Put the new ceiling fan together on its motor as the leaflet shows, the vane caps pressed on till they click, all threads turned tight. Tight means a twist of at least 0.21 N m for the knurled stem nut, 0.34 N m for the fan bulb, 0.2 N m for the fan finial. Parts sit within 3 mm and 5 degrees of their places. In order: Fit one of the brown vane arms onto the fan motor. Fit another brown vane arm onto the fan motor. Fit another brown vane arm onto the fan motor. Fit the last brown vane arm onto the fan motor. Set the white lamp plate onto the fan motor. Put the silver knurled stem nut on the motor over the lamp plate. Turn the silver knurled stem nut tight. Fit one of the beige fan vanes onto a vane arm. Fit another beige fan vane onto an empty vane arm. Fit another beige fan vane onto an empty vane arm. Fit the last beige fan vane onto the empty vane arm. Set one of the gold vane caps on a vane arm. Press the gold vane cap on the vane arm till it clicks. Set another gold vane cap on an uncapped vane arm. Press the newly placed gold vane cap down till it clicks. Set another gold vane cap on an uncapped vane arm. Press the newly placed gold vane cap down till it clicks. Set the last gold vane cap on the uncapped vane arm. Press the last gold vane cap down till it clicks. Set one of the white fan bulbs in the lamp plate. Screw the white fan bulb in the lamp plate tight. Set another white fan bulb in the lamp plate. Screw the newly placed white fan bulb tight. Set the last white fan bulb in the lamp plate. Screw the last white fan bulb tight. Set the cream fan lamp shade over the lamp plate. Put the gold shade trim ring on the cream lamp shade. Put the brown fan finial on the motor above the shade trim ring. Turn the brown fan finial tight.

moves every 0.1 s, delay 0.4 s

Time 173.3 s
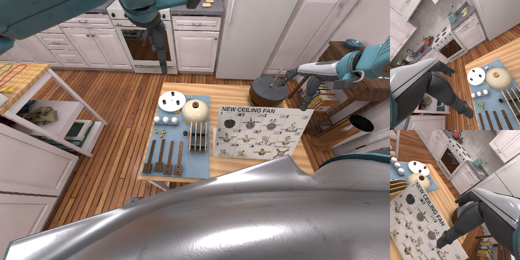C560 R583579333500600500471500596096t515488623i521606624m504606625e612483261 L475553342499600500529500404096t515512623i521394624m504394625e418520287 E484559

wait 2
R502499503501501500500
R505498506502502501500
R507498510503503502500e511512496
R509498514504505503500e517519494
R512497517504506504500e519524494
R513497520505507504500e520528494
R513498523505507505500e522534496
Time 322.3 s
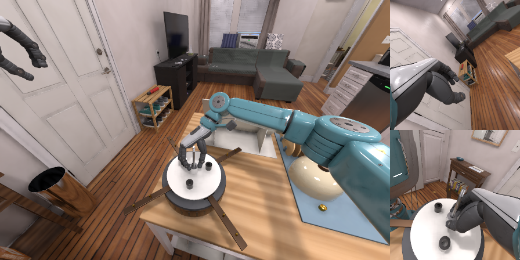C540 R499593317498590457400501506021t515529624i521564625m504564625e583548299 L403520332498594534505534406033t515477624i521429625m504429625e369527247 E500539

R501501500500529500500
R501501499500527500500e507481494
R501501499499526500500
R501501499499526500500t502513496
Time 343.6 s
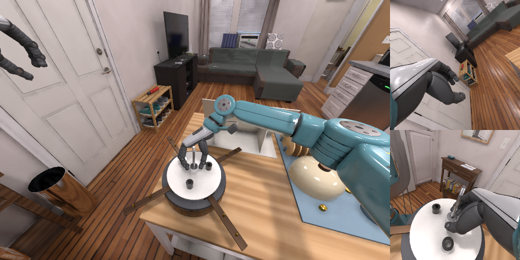C540 R499594317509590457403499478030t515524624i522569625m504569625e572551301 L403519332498594534506534406033t515477624i521429625m504429625e370527247 E500539

hold
hold
hold
Rt500505500i500496500m500496500
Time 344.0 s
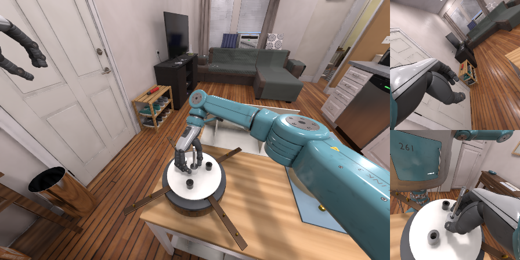C540 R499594317527590465423499436030t515524624i522569625m504569625e551548302 L403520332498594534506534406033t515477624i521429625m504429625e370527247 E500539

hold
Rt500505500i500495500m500496500
R500501501500501500500t499500500i500495500m500496500
Rt500499500i499500500m500498500
R500500500500503500500t500506499i499497499m500499500
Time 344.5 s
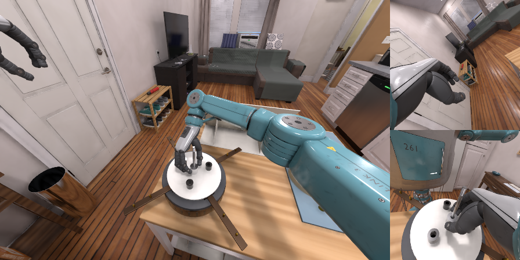C540 R499594317528590466423499436029t515525624i522569625m504569625e551548302 L403520332498594534506534406033t515477624i521429625m504429625e370527247 E500539

R501500501500513500500t501512497i499494498m501499499
R502500501500527500500t501516495i500491497m501497498
R503501501500541500500t501515496e565501498
R504500501500551500500t501510497i500493498m500498499
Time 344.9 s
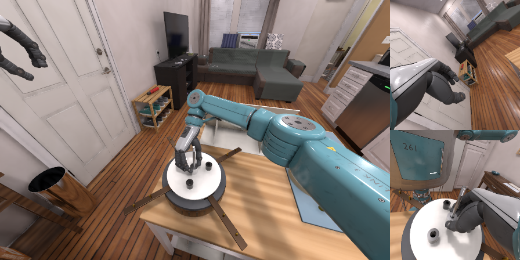C540 R499594317527590466422499437024t515526625i521565626m504565625e552548302 L403520332498594534506534406033t515477624i521429625m504429625e370527247 E500539

R504500500500555500500t502510498m500498500
R504500500500554500500t503511497i499492498m500497500e563486480
R502500499500545501500t503513497i499491498e544476483
R501500499500535501500t503514496i499490497m500496499
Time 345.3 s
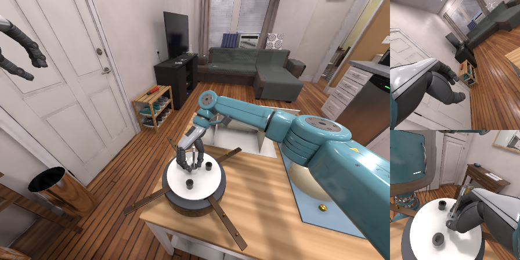C540 R499594317514590459405500468020t514529624i522565625m504564624e568549302 L403520332498594534506534406033t515477624i521429625m504429625e369527247 E500539

R501500499500530501500e515470491
R501500499500528501500
R501500498499527500500t503512497i499492498m500498499e504481495
R500501498499526500500t502510497i499493498m500499499
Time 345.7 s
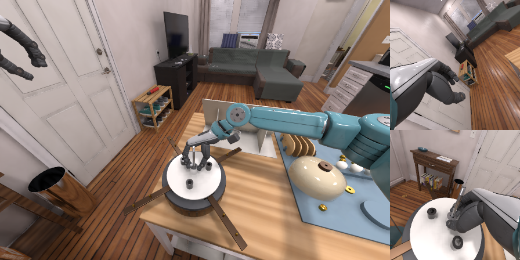C540 R499594317480590462412501547020t515529624i522565625m504564625e596540294 L403519332498594534506534406033t515477624i521429625m504429625e369527247 E500539

R500501498500526500500t503510498m500498499
R500500498500527500500t503512497i499491497m500497499
R500501498499535500500t504513497i499489497m500496499
R500501498499544500500
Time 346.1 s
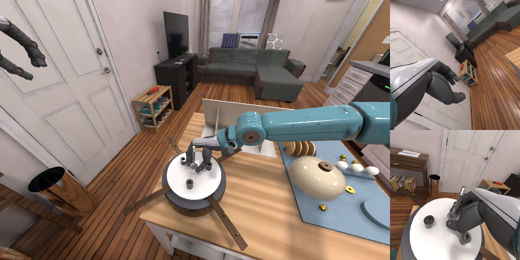C540 R500594317467590472437501578020t515530624i521565625m504564625e599532292 L403519332498594534506534406033t515477624i521429625m504429625e370527247 E500539

R499500498500551500500e459515521
R498500497500555500500
R498500497500551500500e437511521
R498500498500541499500
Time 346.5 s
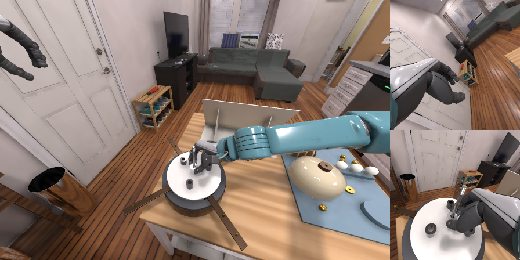C540 R500594317458590490478501597020t515530624i521565625m504564625e596538294 L403520332498594534506534406033t515477624i521429625m504429625e369527247 E500539

R498500499500526499500
R499500500500512499500
hold
hold
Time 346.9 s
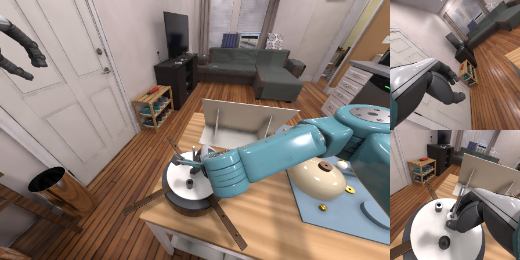C540 R499594316461590520548501588020t515529624i521564625m504564625e573543302 L403519332498594534506534406033t515477624i521429625m504429625e370527247 E500539

Ri500491497
Rt502507499i500496499m500499500
R500500501500498500500t500499500i499500500m500501500
R500500502500487500500i500501500
